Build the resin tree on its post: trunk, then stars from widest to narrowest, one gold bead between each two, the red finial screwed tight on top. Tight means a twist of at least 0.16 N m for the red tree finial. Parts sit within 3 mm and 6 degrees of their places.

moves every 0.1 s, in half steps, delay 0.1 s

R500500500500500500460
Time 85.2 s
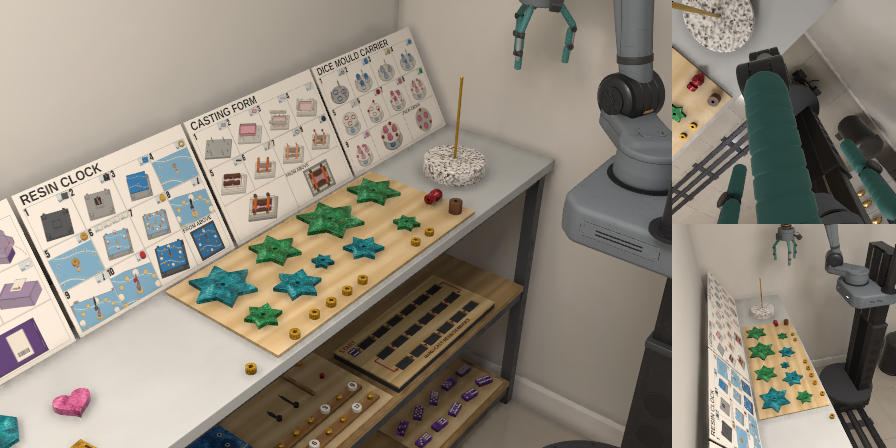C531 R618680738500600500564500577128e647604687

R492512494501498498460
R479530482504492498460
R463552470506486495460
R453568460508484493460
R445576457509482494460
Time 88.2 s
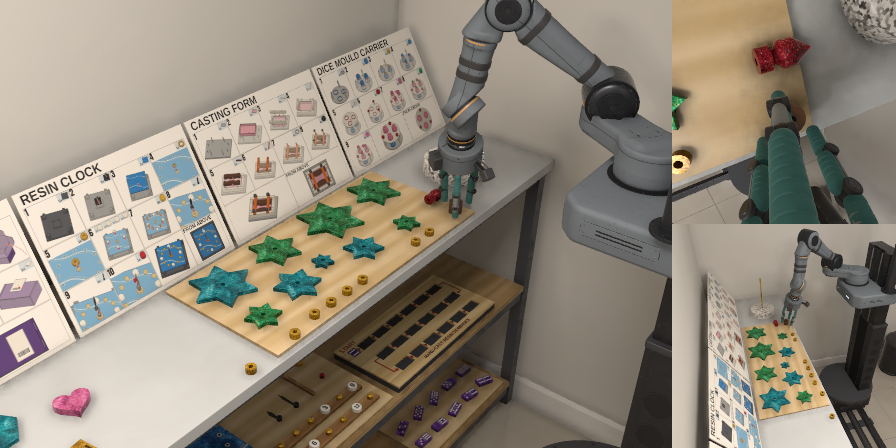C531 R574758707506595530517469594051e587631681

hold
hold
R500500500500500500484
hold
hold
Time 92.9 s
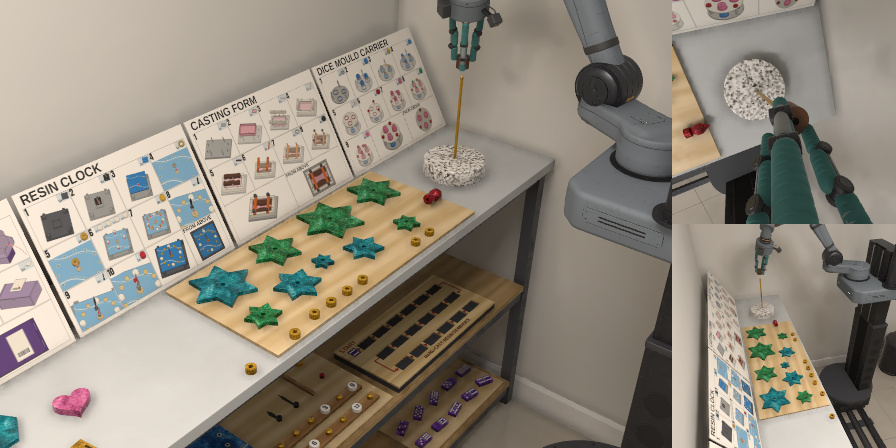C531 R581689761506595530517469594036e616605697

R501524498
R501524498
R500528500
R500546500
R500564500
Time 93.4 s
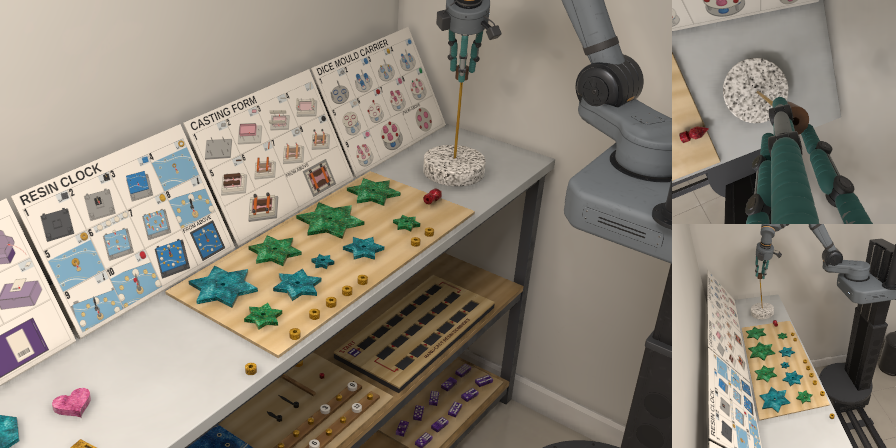C531 R581697761506595530517469594036e614607699

R500576500
R500584500
R500588497
R500586497
R501586498500500500500
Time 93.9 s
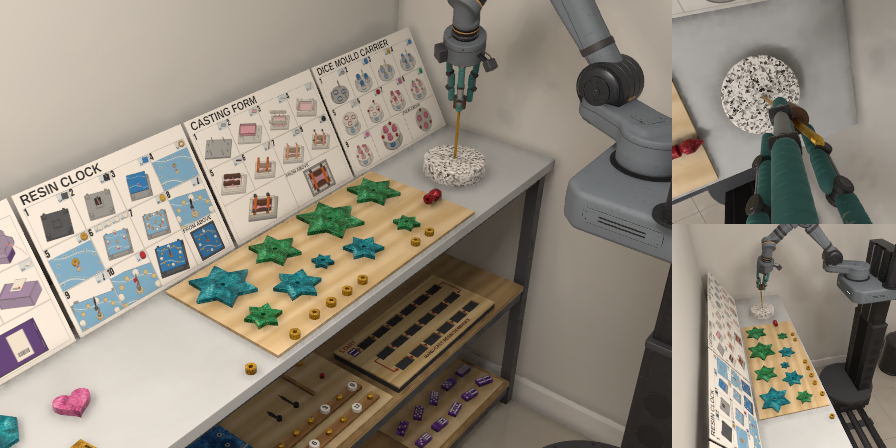C531 R581719761506595530517469594036e608614706

R501588498
R498588499
R500584497e480554530
R500570497e485546524
R503554500499500502500
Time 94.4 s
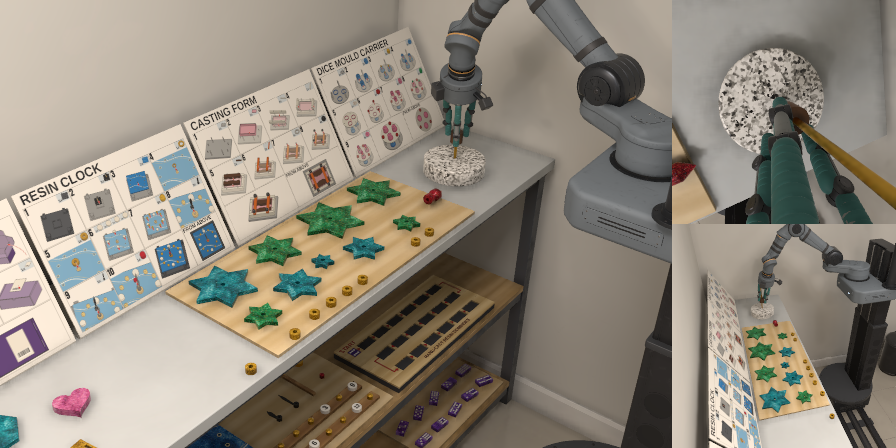C531 R581742761507595530517469594036e601626713

R500534500
R500520500
R500508500
hold
R500500500
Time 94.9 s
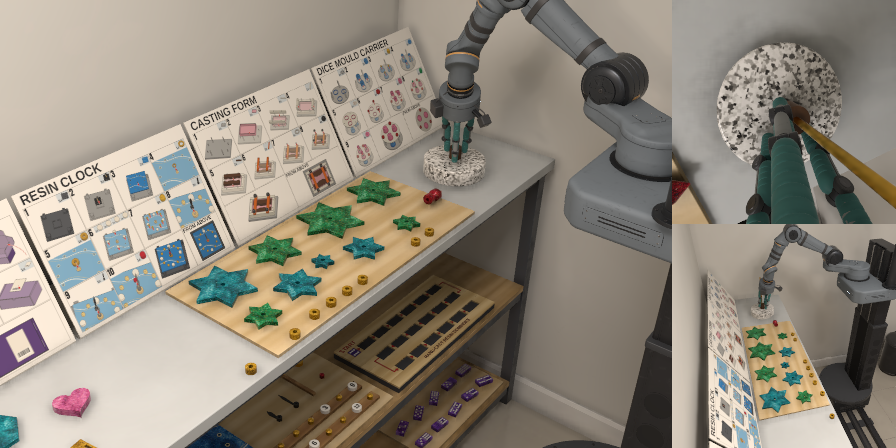C531 R581749761506595530517470594036e600630715

hold
R500500500500500500540
R500496500500500500540
R500494500500500500540
R500492500500500500540
R500490500500500500540
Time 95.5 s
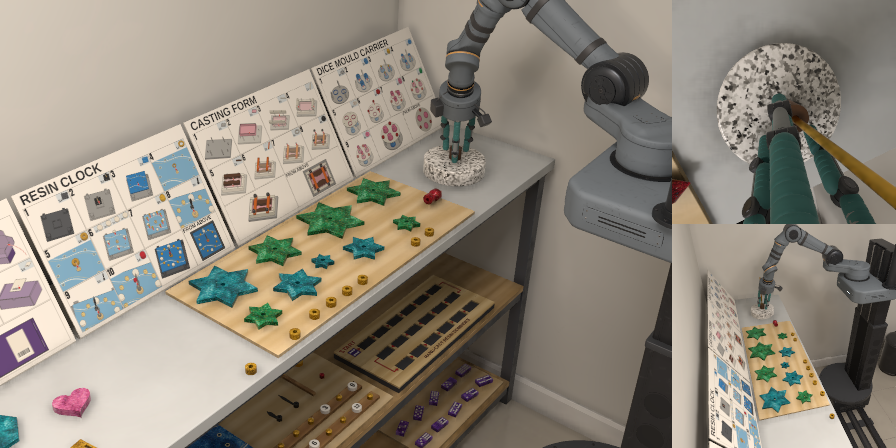C531 R581748761506595530517470594052e600629715

R500486500500500500540
R500482500500500500540
R500472500500500500540
R500468497500500500540
R495470474500500500536
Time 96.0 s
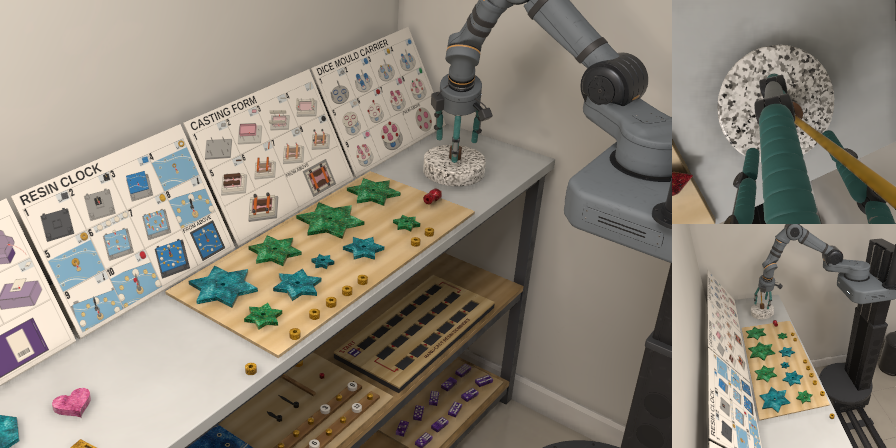C531 R581743761506595530517470594097e602625713

R491478446
R481488428498492499500
R472496424497484498500
R459502437496476499500
R451506451493470500500
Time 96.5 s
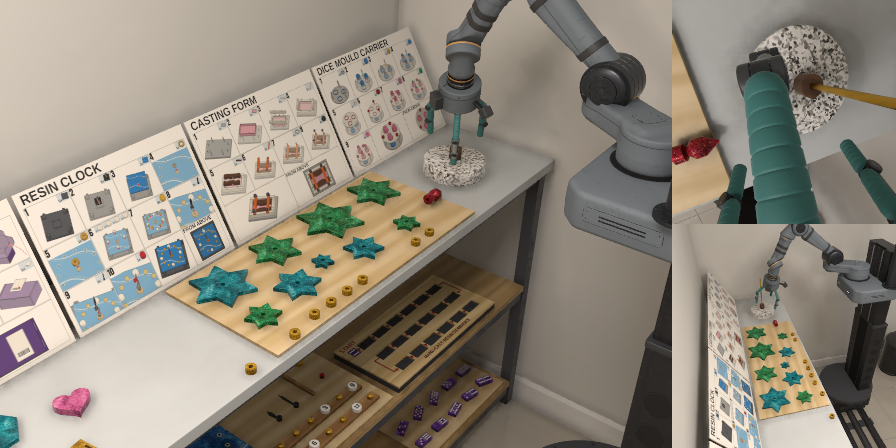C531 R575739745504596529509470595128e598619703

R447508458492466501500
R445508459492464501500
R445506459493464500500
R445506459493466500500
R445506459493466500500
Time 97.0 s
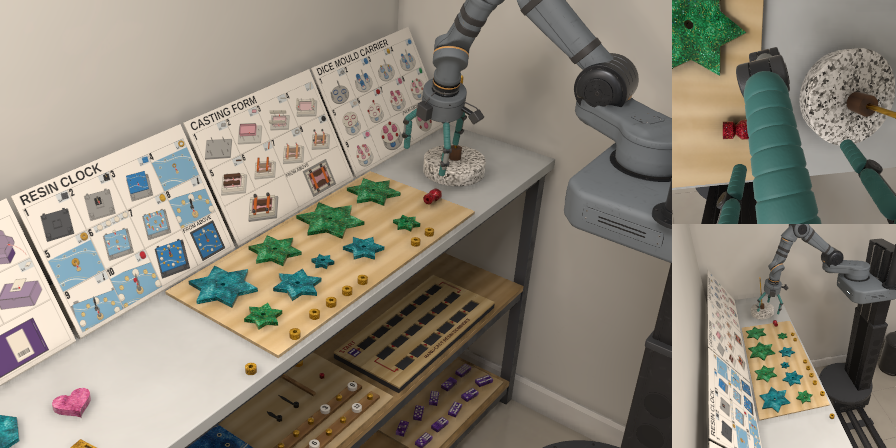C531 R561741734495597523478477595128e591620698

R447506461494464498500
R447504461494464498500
R445506459492464497500
R445506459492464497500
R445506459494464498500
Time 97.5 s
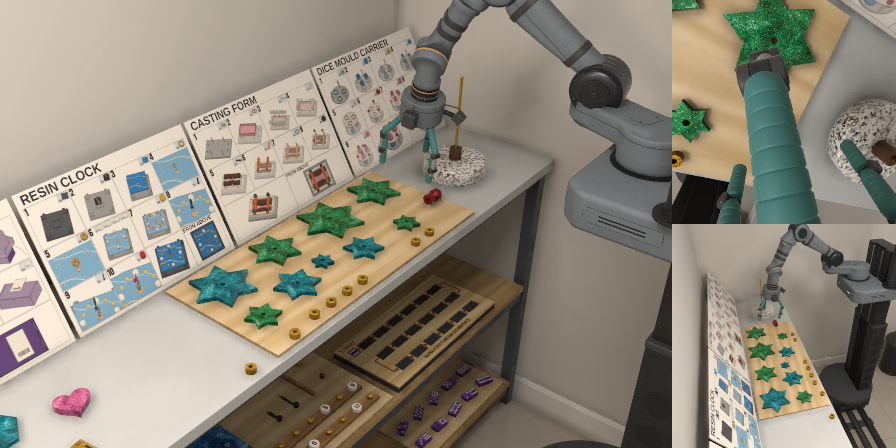C531 R546742723492599514447484583128e584624694

R447506461495466496500
R447506461495466496500
R447506461495464496500
R446506462495464496500
R446506462496466495500
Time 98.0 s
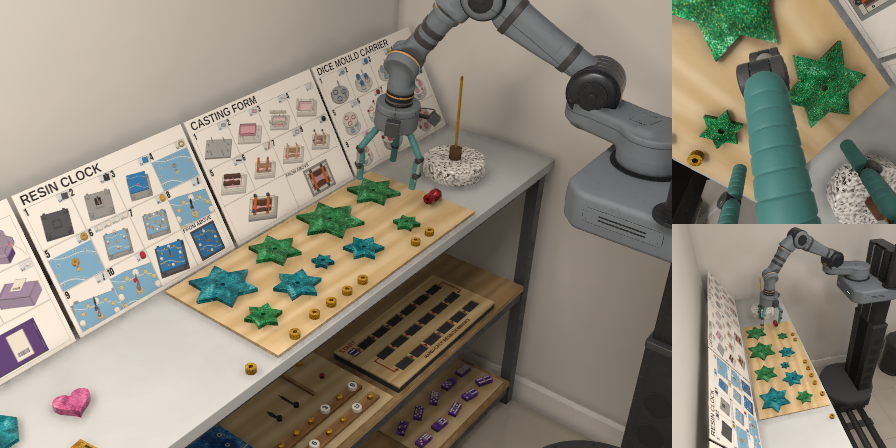C531 R531744712493600506422490562128e575630690

R445506459496466495500
R444506458496464495500
R447506461496464495500
R449506462496466495500
R452506467498468496500
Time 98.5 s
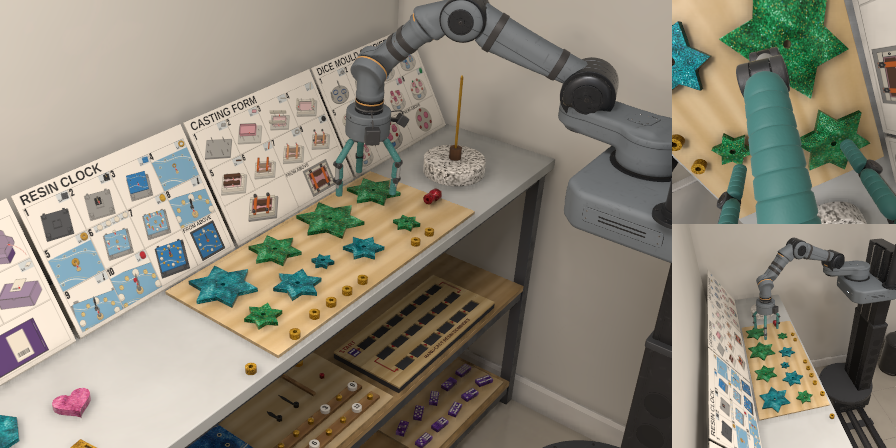C531 R516745701498600501406498533128e564641683

R462504474500476497500
R473502483501484498500
R486502492500492500500
hold
hold
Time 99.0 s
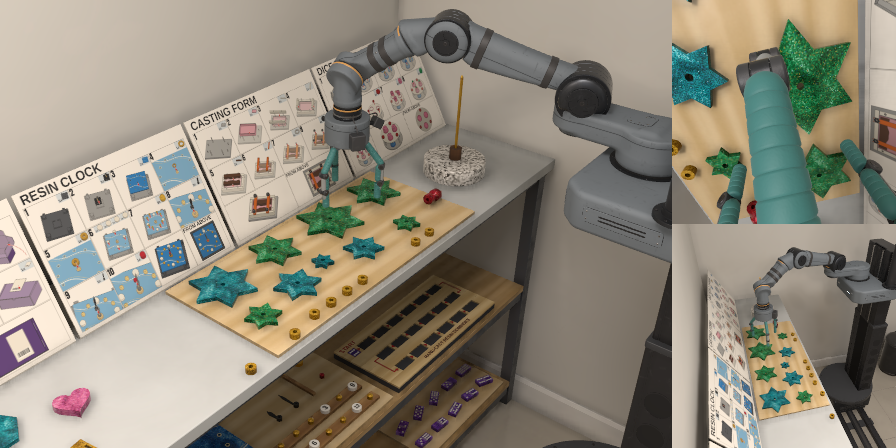C531 R509746696500600500401500516128e559646680

hold
R500520500
R498542499
R498558499
R498562499
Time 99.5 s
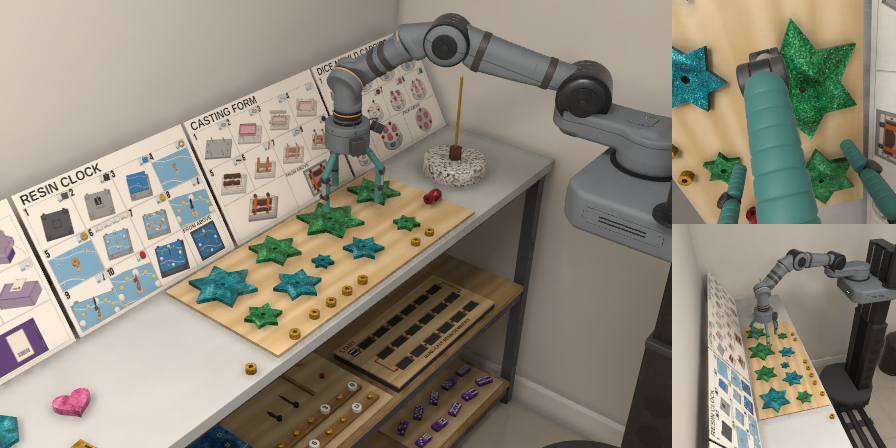C531 R509752696500600500401500517128e558651680

R500550500
R499534502
R500524500
R500518500
hold
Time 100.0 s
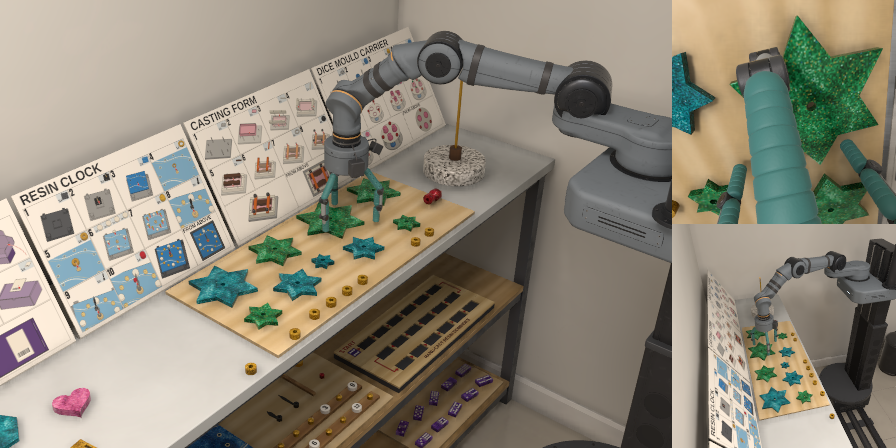C531 R509763696500600500401500517128e556658680

hold
hold
hold
R500500500500502500486
hold
R500500500500502500500
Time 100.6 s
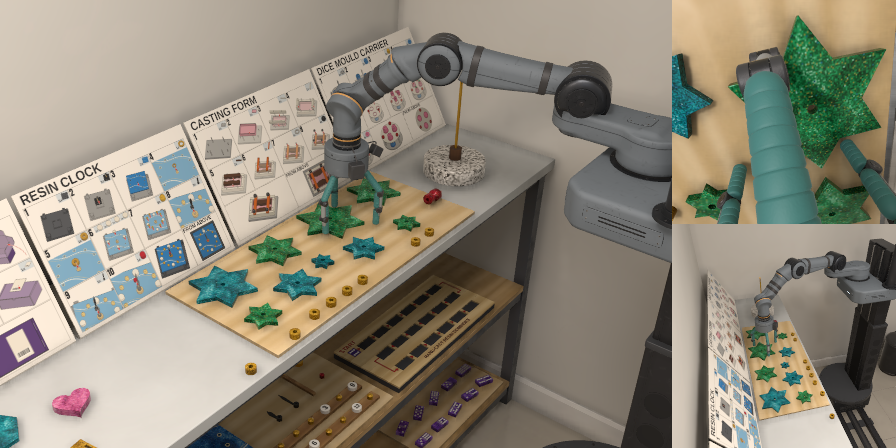C531 R509764696500600500402500517127e556658680

hold
hold
R500498500
R503478502
R506454505500500500505
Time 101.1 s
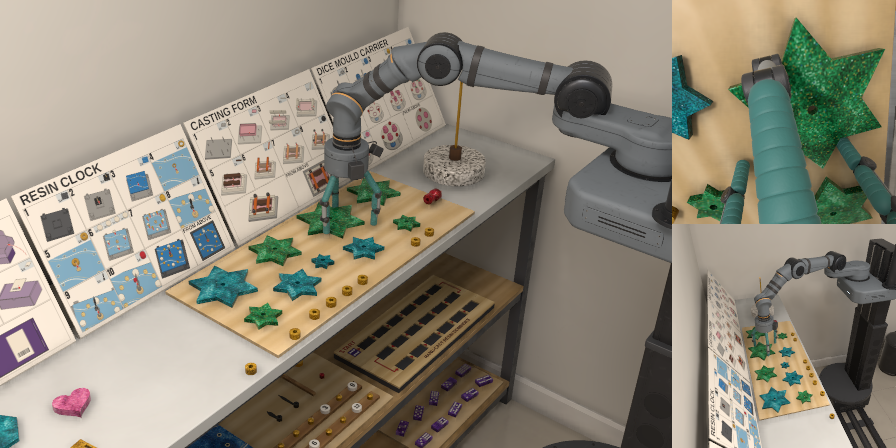C531 R509763696500600500402500518119e557657680

R517442510500514500500
R528444516500528500500
R532448521500534500500
R533450522498536499500
R535452523500536497500
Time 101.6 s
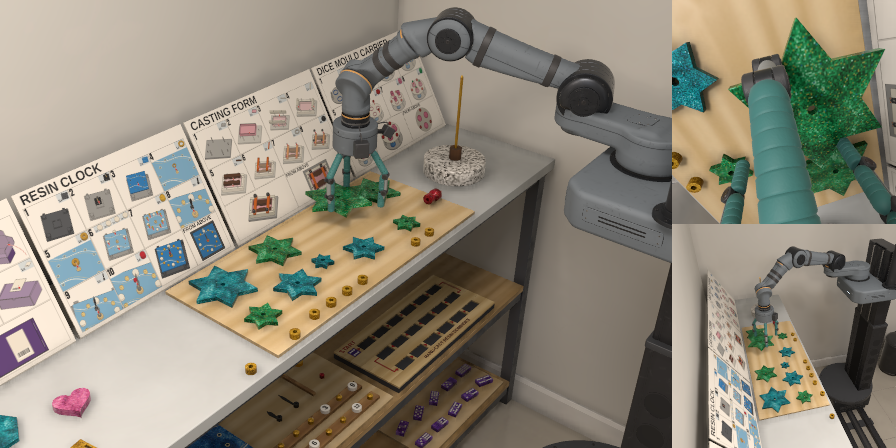C531 R515749700499600500407499538119e563642684

R535452523500536497500
R535452523498536499500
R537452525500536500500
R537454525500536500500
R537452525500536497500
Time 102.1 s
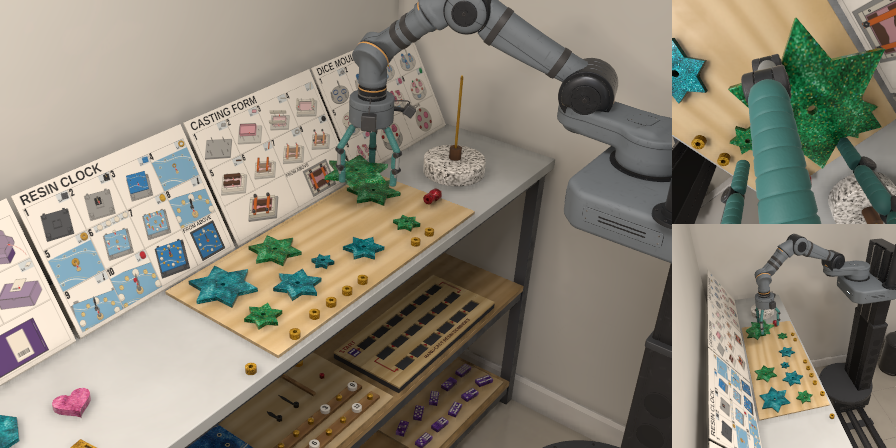C531 R524736707499600500426499567119e572629687

R537454525500534497500
R535454523500536500500
R538454523500536500500
R538452526498536499500
R537454525500536497500
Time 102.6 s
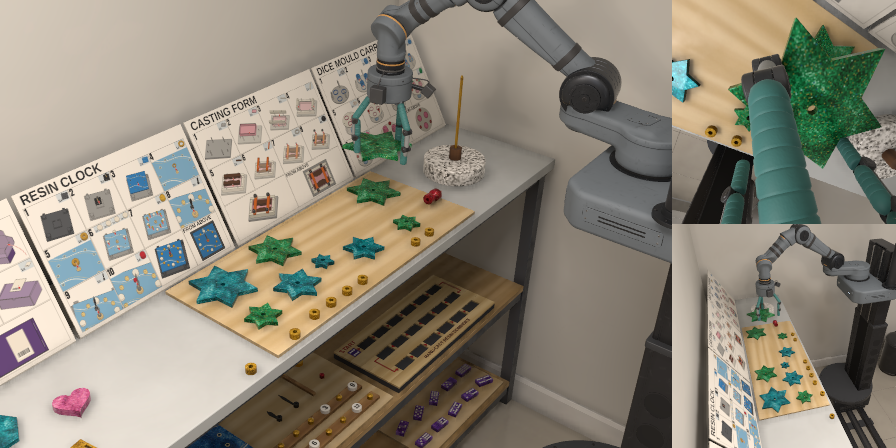C531 R534723713499600500453500588119e582620689

R537454525501536498500
R537454525500534500500
R537454525500534500500
R538454526500536500500
R537456525500536497500
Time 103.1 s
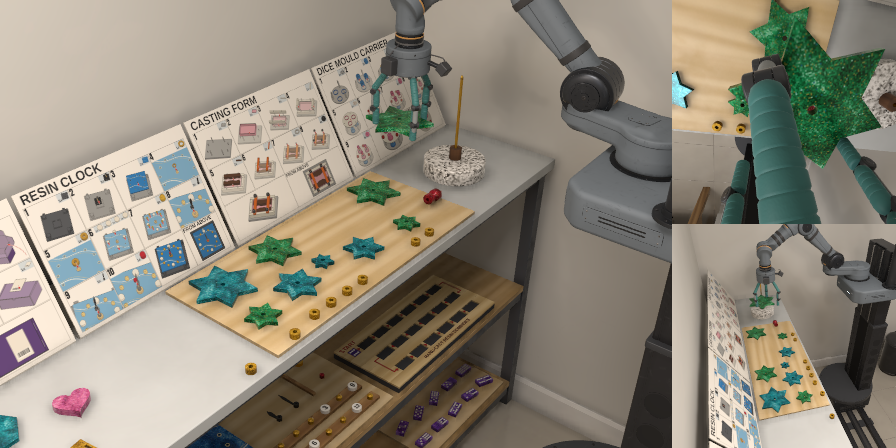C531 R544710720499600500485500599119e592612690

R537456525500536497500
R537454525500536500500
R538454526500536500500
R538456526500534500500
R535456526501534498500
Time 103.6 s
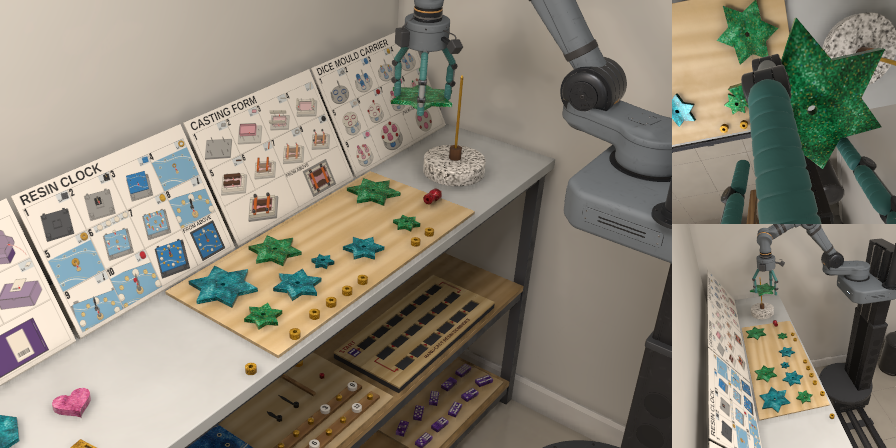C531 R555698727499600500520500598119e600608691

R532460521500532497500
R525468516500526497500
R518478513500516500500
R510490507500508500500
hold
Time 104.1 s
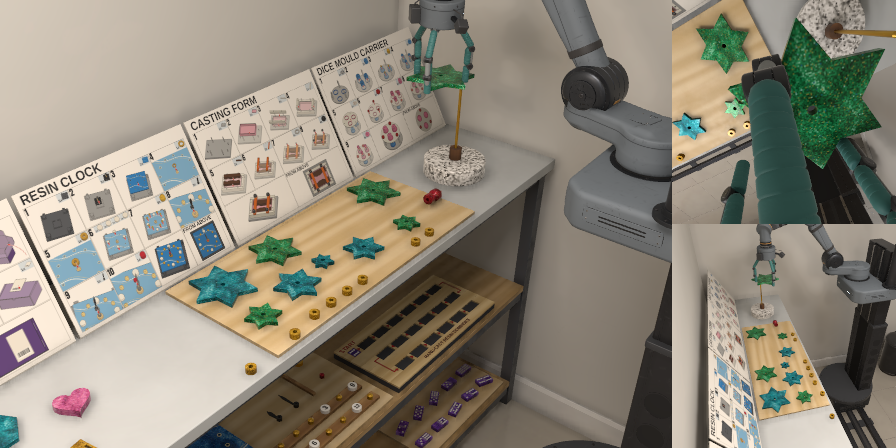C531 R562690731500600500542500591119e605606692

hold
hold
hold
hold
R513500522
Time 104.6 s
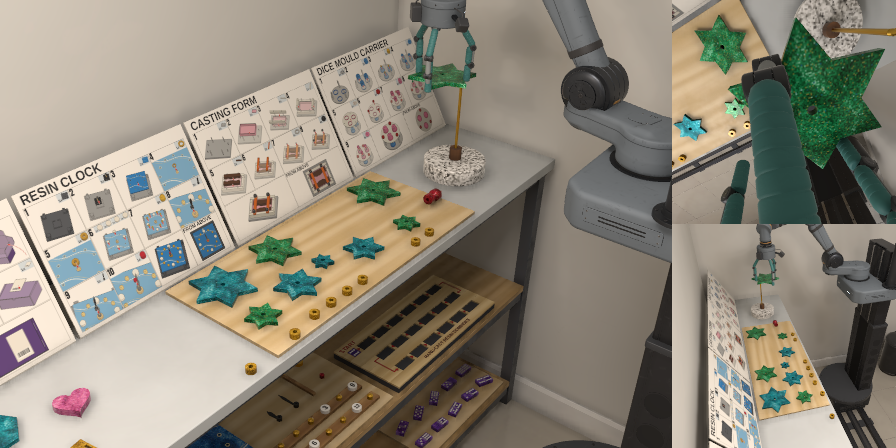C531 R562690731500600499543500591119e604606692

R527502545
R538504566
R546506576
R546510579
R544512572
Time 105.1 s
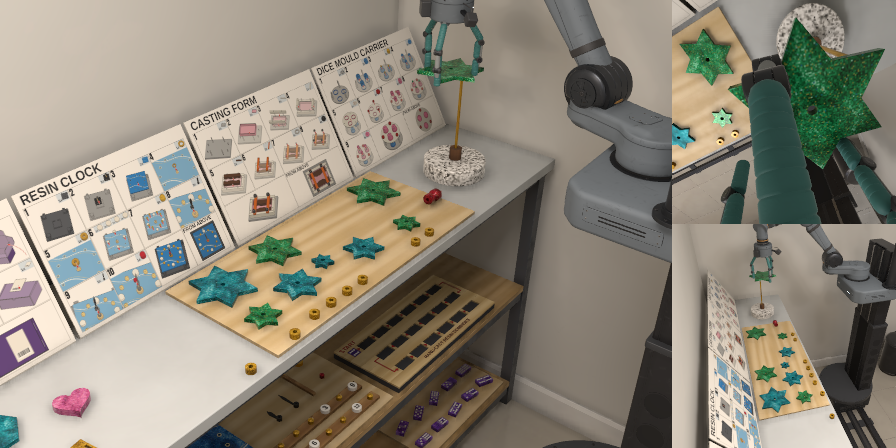C531 R571691746500600499542501591119e608610703

R533516557
R523520537
R510522517503500500500
R502520504
R500520497
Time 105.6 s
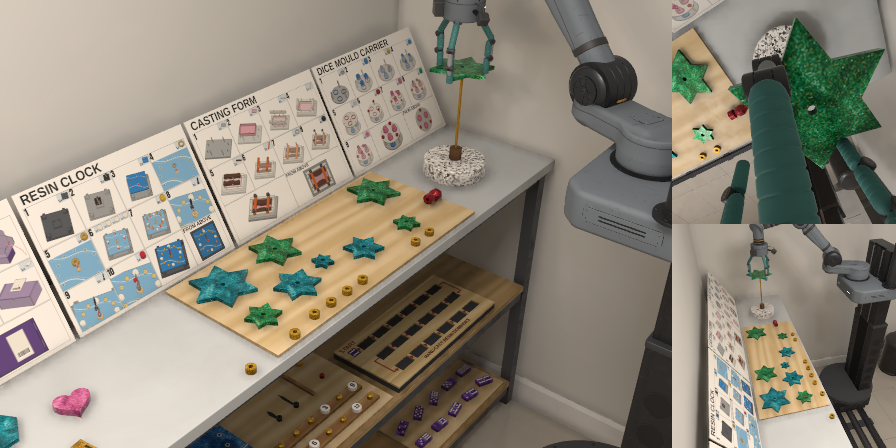C531 R578696757500600499542500591119e610613709

R498522499
R500530500503500500500
R499542502507500498500
R499558502511500496500
R499574502516500492500
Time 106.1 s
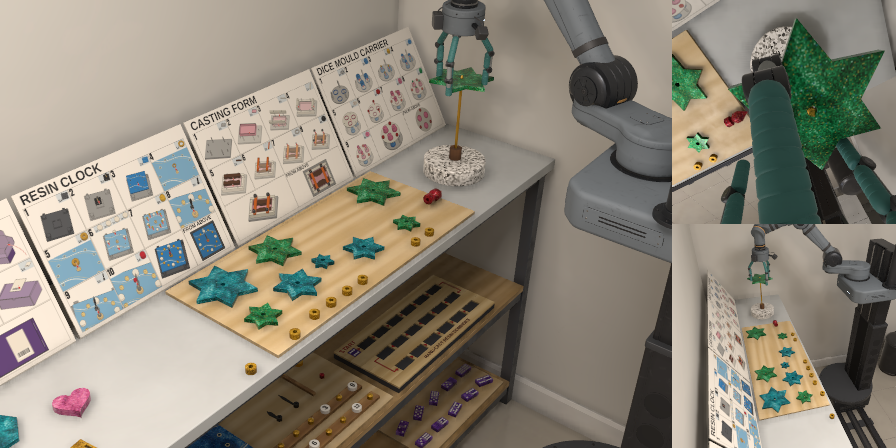C531 R578705757502600503543497590118e608614708

R499582502519498492500
R500582500516498492500
R500582500510500497500
R500584500
R500584500
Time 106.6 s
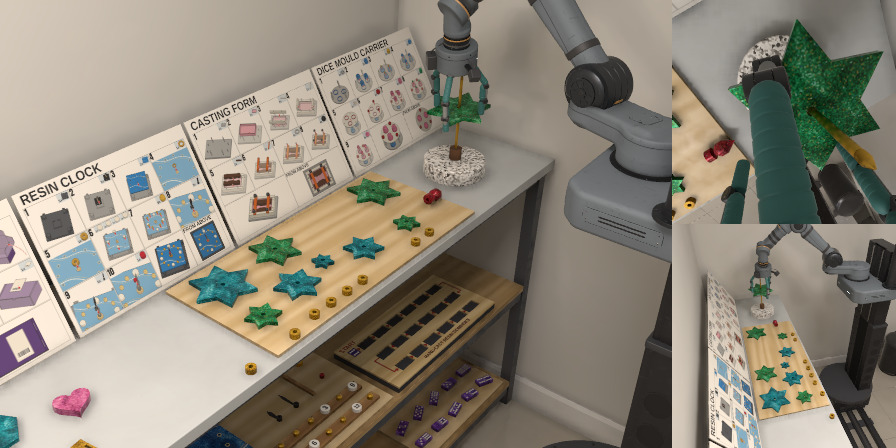C531 R578728757508599515542483589118e600620710

R500578500
R500566500
R501550498
R501532498
R501518498
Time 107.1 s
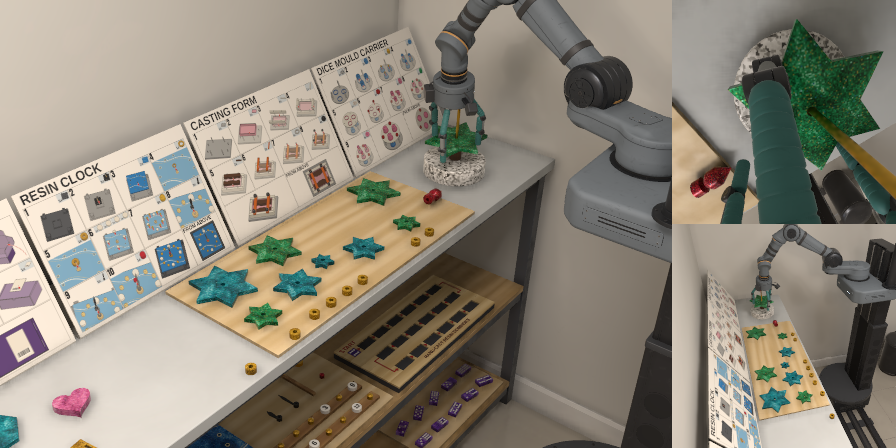C531 R578746757507599515542483589118e596629715

R500506500
hold
hold
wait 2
R502500501501500498510
hold
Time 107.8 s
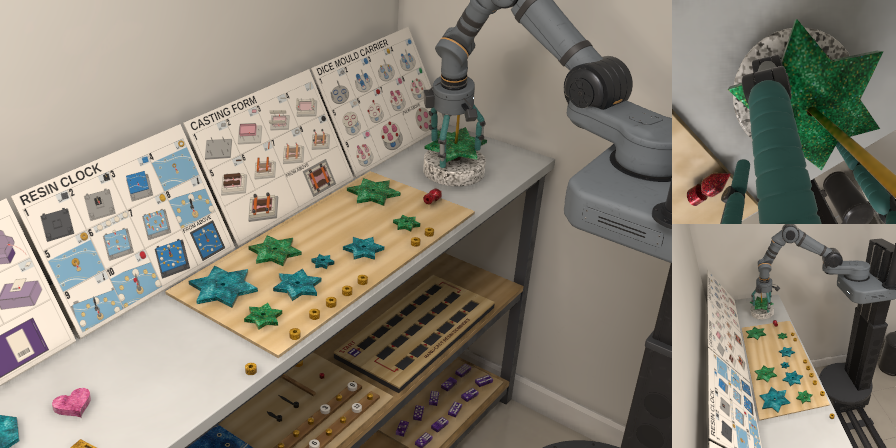C531 R578748757507599515542483589118e595630716

hold
hold
hold
hold
R498490499
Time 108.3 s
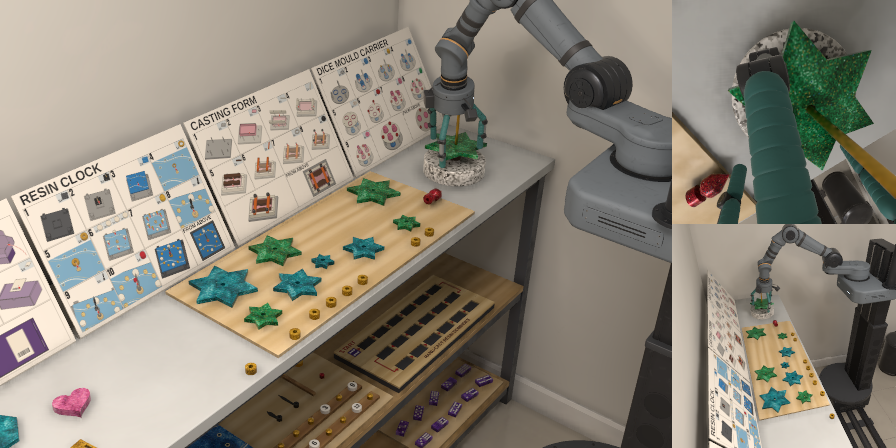C531 R578748757508598516542482589128e595630715

R498474499
R494468485
R484472461
R473482435499496502500
R466492415497488500500e483476455
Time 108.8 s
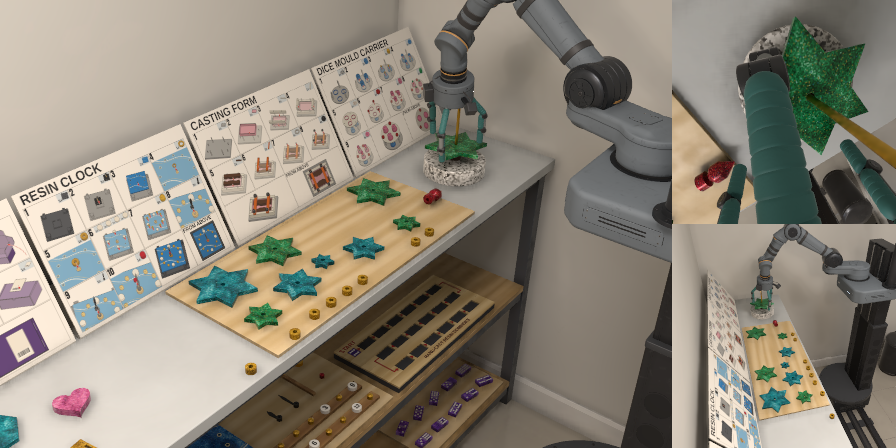C531 R575742752507598516542483589128e594623709

R467500403496480499500
R474502401493472502500
R478504402490468503500
R480504400490464500500
R480504400490464500500
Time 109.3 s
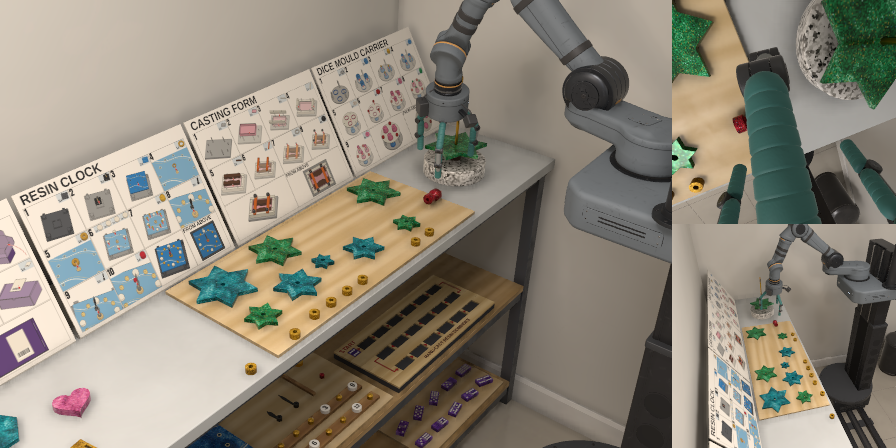C531 R567742726502599512520487597128e589618696

R480504400492464501500
R480506400490464500500
R478506402491464498500
R480506403491466498500
R482504404491466498500
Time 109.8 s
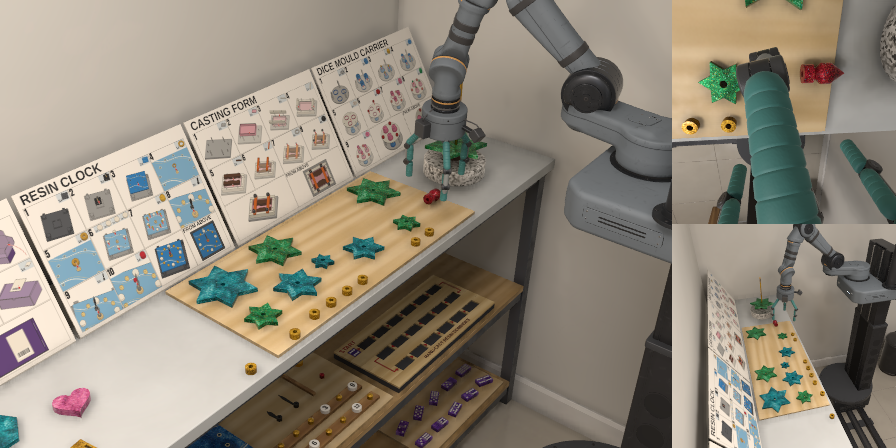C531 R561743699500600506486494599128e583615683

R484504418491470498500
R489504442494480498500
R494502468496488499500
R498500486
hold
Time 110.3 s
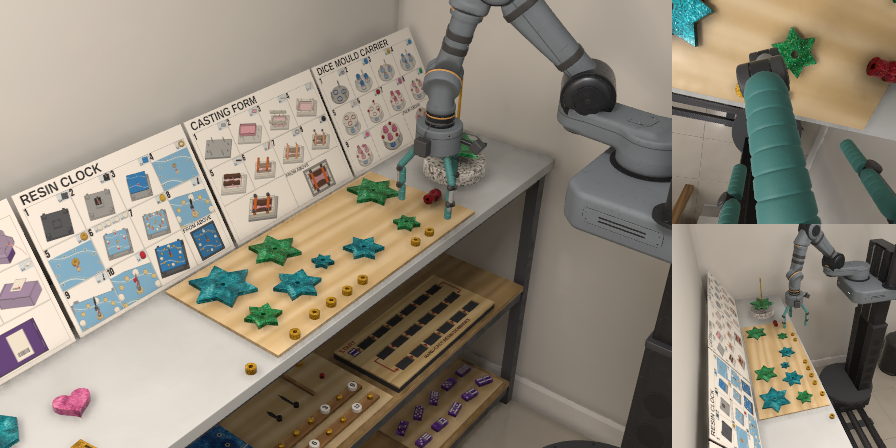C531 R557744682500600501466499594128e580615675

hold
hold
R500508500498500499460
R500518500500500500460
R500524497500500500460
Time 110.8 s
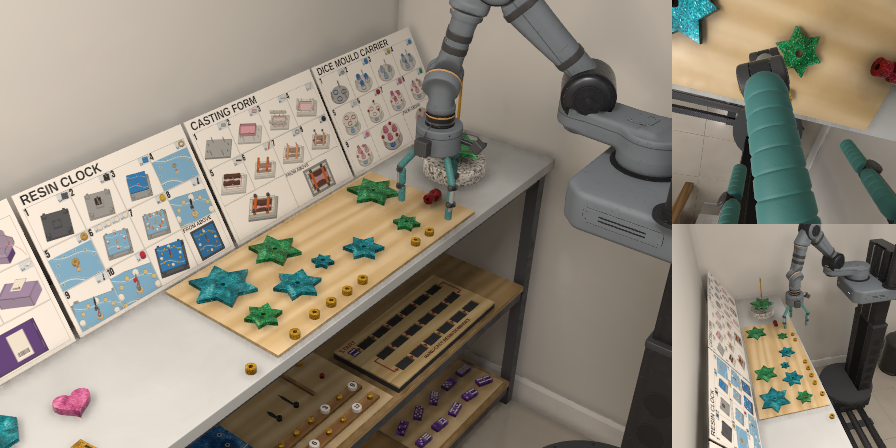C531 R558745682500600500466500594125e579617676

R501528496500500500460
R500534497500500500460
R500536497500500500460
R498532499500500500460
R500528500500500500460
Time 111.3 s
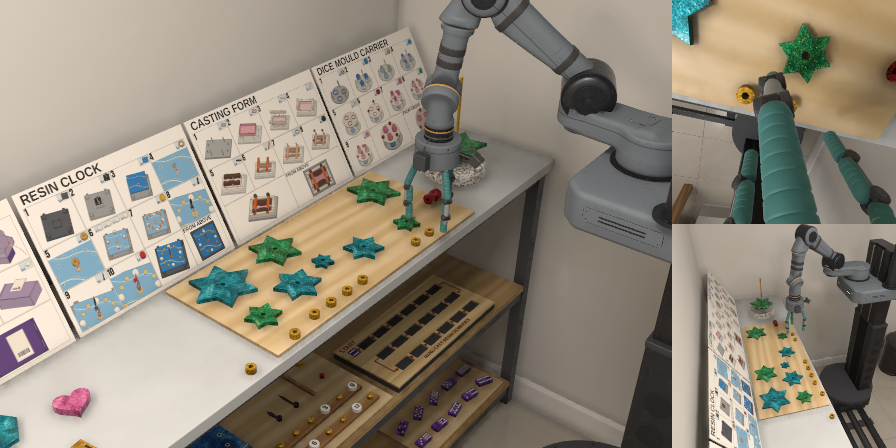C531 R557753681501600500466500594083e573624676

R500524500500500503461
R500520500
R502516501500500500500
R500512500
R500510500
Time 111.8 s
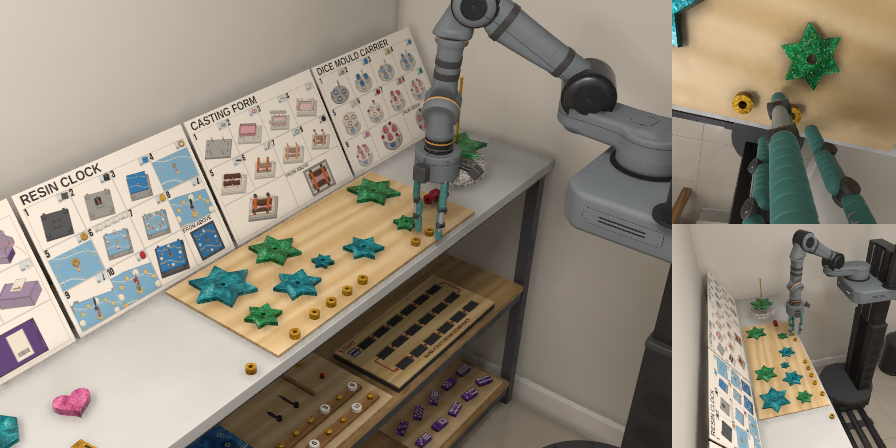C531 R558759681500600500466500594039e570628677

R500508500
R500506500
R500506500
hold
hold
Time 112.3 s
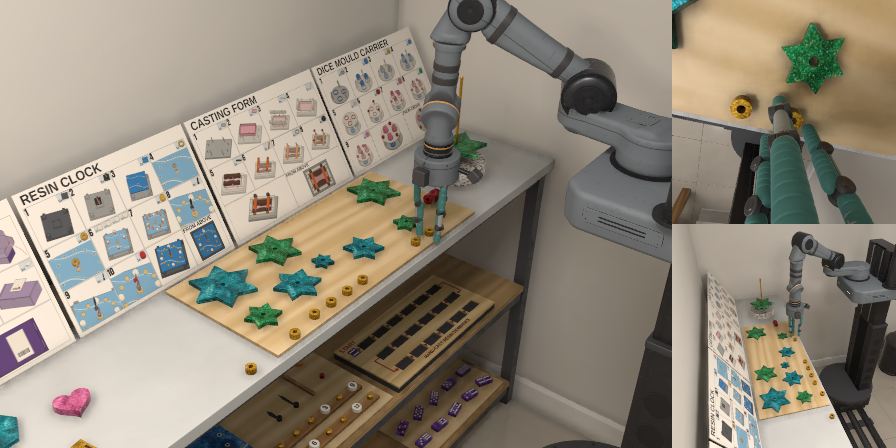C531 R557761681500600500466500594039e569629678

hold
R500500500500500500484
hold
hold
hold
hold
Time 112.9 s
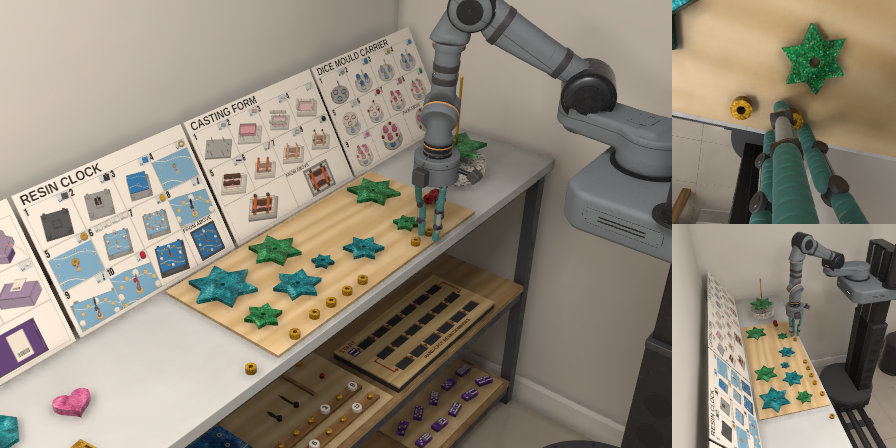C531 R557761681500600500466500594026e569629678

hold
R502488501
R502466504
R505442516500504500500
R511426538500512500500
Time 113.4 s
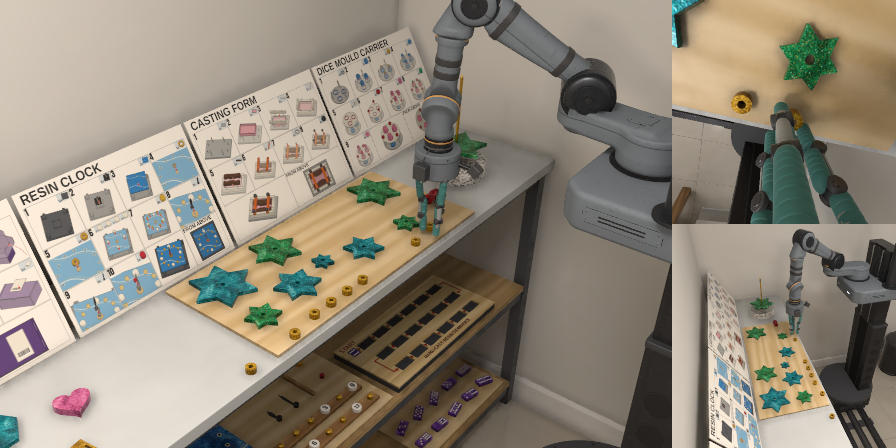C531 R558754683500600500467500594025e573623678

R515422556500516500500
R517422565498516499500
R517424568498516499500
R518426566500516500500
R517424568501518498500
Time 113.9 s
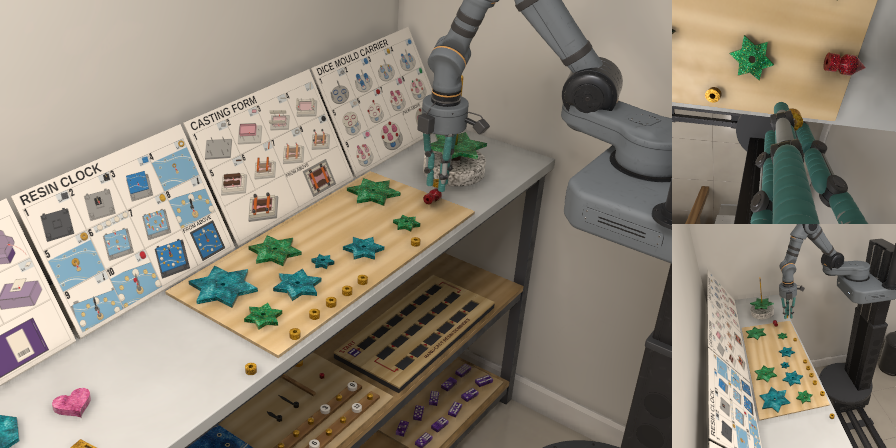C531 R563733699499600500481500598025e592610684

R519424569501518498500
R518426570500516500500
R518426570500516500500
R518424570501518498500
R519426572500518497500
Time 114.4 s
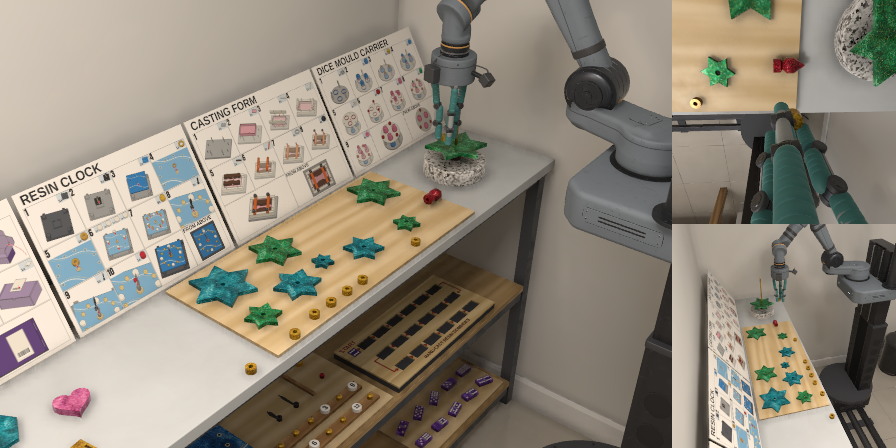C531 R568712718499600500497500600025e607604688

R518426573500516497500
R518428573500516500500
R518428570500516500500
R519430569501516498500
R513442560501514498500
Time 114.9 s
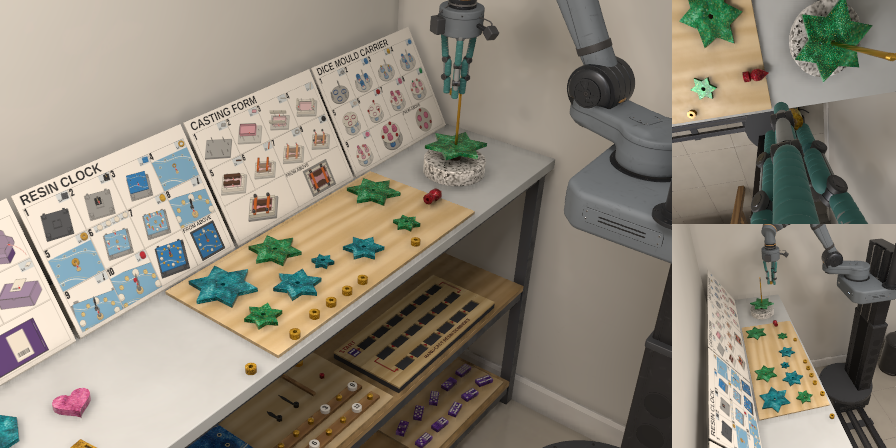C531 R574692736500600500512500599025e612604694

R509458544500510500500
R507476528500506500500
R502490511
hold
hold
